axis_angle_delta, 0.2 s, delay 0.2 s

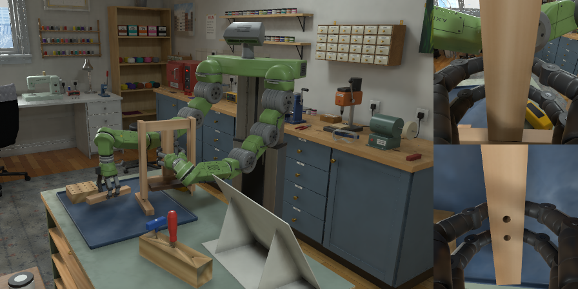R 660 -308 53, 1 1 -100, 18 98 1, 28, tips 18 -21 145, 18 23 145, -18 23 145, -18 -21 145. L 492 -111 236, -50 -87 3, -87 50 0, 42, tips 19 31 143, 18 -27 144, -18 -27 144, -18 31 145. Base. Camera 1688 1002 747, -78 -56 -28, -58 81 2

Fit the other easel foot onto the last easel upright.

right position: -0.2 0.0 -1.6; gripper: 1.4; thumb: 0.0 4.3 -2.9; index: 0.0 -5.9 -5.2; middle: 0.0 -5.9 -5.1; ring: 0.0 5.6 -4.7
left position: -0.1 0.0 0.2; rotation: 0.03 1.00 0.01 0.3; gripper: 2.8; thumb: 0.0 -4.8 -2.7; index: -0.1 5.8 -4.2; middle: -0.1 5.8 -4.3; ring: -0.1 -6.3 -4.4
base: 0.0 0.0 0.0
